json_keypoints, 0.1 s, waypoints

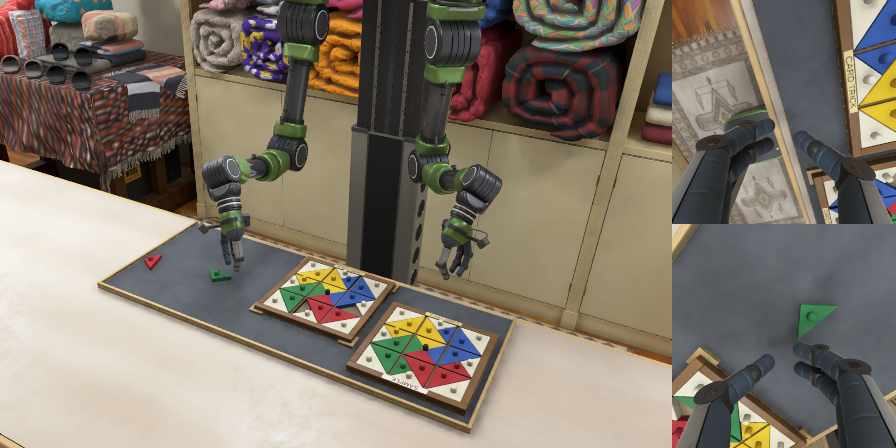R 565 -143 977, 0 0 -100, -60 -80 0, 20, tips 0 -19 146, 12 18 147, -12 18 146. L 351 371 997, 0 0 -100, 93 -36 0, 20, tips 0 19 145, 12 -18 146, -12 -18 146. Base. Camera 1616 678 1809, -79 -40 -48, -46 89 3
{"right": {"points": [565.5, -143.1, 1097.0, 577.0, -127.6, 976.9, 553.1, -159.4, 977.1], "thumb": [0.0, -18.9, 145.6], "index": [11.5, 18.2, 146.6], "middle": [-11.5, 17.8, 146.3]}, "left": {"points": [350.6, 370.8, 1116.6, 369.7, 363.9, 996.6, 332.0, 378.3, 996.6], "thumb": [0.0, 19.4, 145.3], "index": [11.5, -18.2, 146.3], "middle": [-11.5, -17.9, 146.4]}, "base": [0.0, 0.0, 0.000]}

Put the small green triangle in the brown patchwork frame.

{"right": {"points": [564.6, -194.4, 1073.3, 580.1, -181.6, 953.4, 550.5, -208.1, 953.3], "thumb": [0.0, -19.1, 145.6], "index": [11.5, 18.6, 147.0], "middle": [-11.5, 17.6, 146.3]}, "left": {"points": [351.0, 371.4, 1116.2, 369.9, 364.7, 996.2, 332.4, 379.0, 996.2], "thumb": [0.0, 19.3, 145.3], "index": [11.5, -19.2, 147.0], "middle": [-11.5, -17.2, 146.3]}, "base": [-0.5, -0.1, 0.000]}
